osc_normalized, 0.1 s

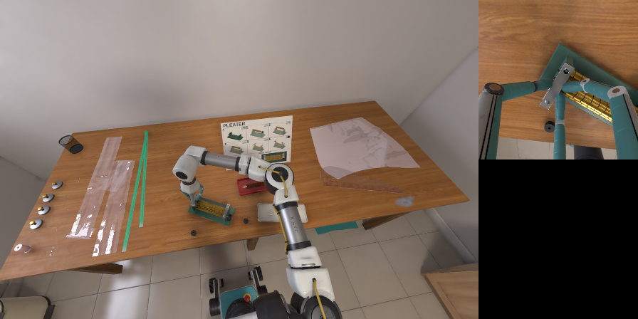R 565 137 888, -2 9 -100, -50 -86 -7, 14, tips 0 -16 200, 8 8 198, -8 8 198. Camera 164 -18 1763, 57 -12 -82, -20 -98 0

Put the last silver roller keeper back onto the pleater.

[0.001, 0.000, -0.006, 0.000, 0.000, 0.000, 1.00, 0.000, 0.000, 0.000, 0.000, 0.000, 0.000, 0.000, 0.000, 0.000]
